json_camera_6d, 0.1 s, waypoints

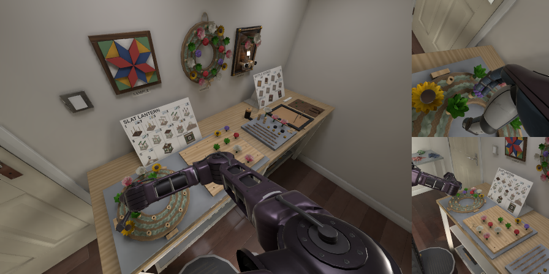R -285 275 552, -1 72 70, -87 -35 35, 47, tips 13 9 104, 20 69 106, 5 69 105, -9 34 53, -18 33 47. Base. Head -26 44. Camera 710, 0 -72 -70
{"arm": {"position": [-0.285, 0.275, 0.552], "rotation": [-0.492, 0.604, -0.627, -0.870, -0.346, 0.350], "gripper": 0.047, "thumb": [0.013, 0.009, 0.104], "index": [0.020, 0.069, 0.106], "middle": [0.005, 0.069, 0.105], "ring": [-0.009, 0.034, 0.053], "little": [-0.018, 0.033, 0.047]}, "base": [0.000, 0.000, 0.000], "head": [-0.452, 0.768]}

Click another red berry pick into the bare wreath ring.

{"arm": {"position": [-0.190, 0.218, 0.596], "rotation": [-0.477, 0.614, -0.629, -0.879, -0.337, 0.338], "gripper": 0.047, "thumb": [0.012, 0.008, 0.104], "index": [0.020, 0.068, 0.106], "middle": [0.006, 0.069, 0.105], "ring": [-0.009, 0.034, 0.055], "little": [-0.017, 0.032, 0.048]}, "base": [0.000, 0.000, 0.000], "head": [-0.440, 0.767]}
